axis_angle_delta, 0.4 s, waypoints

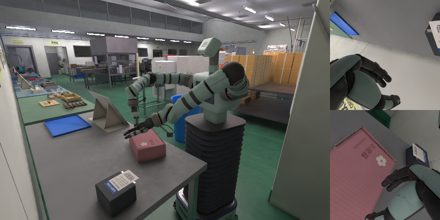R 558 -60 155, 1 -21 -98, 20 96 -20, 54, tips 13 6 105, 18 72 105, 3 73 105. L 671 235 240, 93 36 -11, -29 87 39, 26, tips 13 -20 105, 18 -58 106, 4 -58 105. Base. Camera 808 837 545, -43 -85 -31, -89 45 -1

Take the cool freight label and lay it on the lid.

right position: 0.2 -0.1 0.1; rotation: -0.19 0.05 0.98 2.8; gripper: 5.4; thumb: 0.0 0.0 0.0; index: 0.0 0.0 0.0; middle: 0.0 0.0 0.0
left position: -1.3 1.2 -6.1; rotation: 0.95 0.31 0.04 28.4; gripper: 2.5; thumb: 0.0 0.1 0.0; index: 0.0 0.0 0.0
base: 0.0 0.0 0.0
